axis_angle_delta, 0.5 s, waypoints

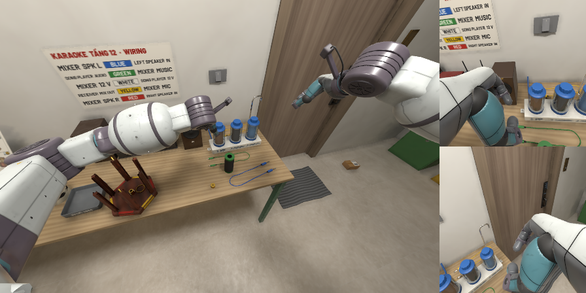R 642 -298 463, 36 44 -82, 77 -64 0, 15, tips 24 34 133, 26 82 135, 8 55 93. L 657 35 313, 25 -33 -91, -81 -58 -1, 14, tips 24 -34 133, 26 -83 135, 9 -54 93. Base. Head 0 45. Camera 120 0 743, 71 0 -71, 0 -100 0

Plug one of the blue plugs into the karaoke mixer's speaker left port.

right position: 0.1 0.0 0.0; rotation: -0.31 0.47 -0.83 0.1; gripper: 1.5; index: 0.0 0.0 0.0; middle: 0.0 0.0 0.0
left position: -2.3 -15.5 -12.2; rotation: 0.77 0.49 -0.40 11.7; gripper: 1.4; thumb: 0.0 0.0 0.0; index: 0.0 0.0 0.0; middle: 0.0 0.0 -0.1
base: 0.0 0.0 0.0
head: -0.1 0.0
